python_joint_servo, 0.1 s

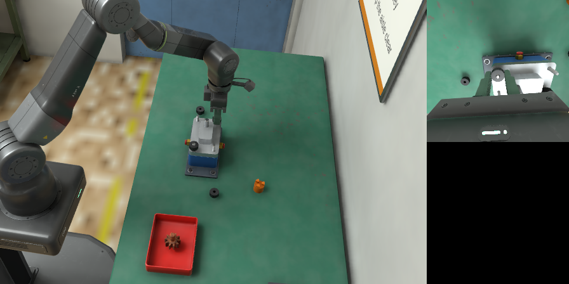R joints -44 50 72 0 58 39, 525 353 104, 1 0 -100, 9 -100 0, 26. Torso joints 513. Base. Camera 591 -696 1175, -4 66 -75, 99 14 6
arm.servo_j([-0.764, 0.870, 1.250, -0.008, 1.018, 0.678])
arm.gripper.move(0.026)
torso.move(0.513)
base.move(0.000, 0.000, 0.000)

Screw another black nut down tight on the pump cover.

arm.servo_j([-0.764, 0.870, 1.248, -0.008, 1.020, 0.565])
arm.gripper.move(0.041)
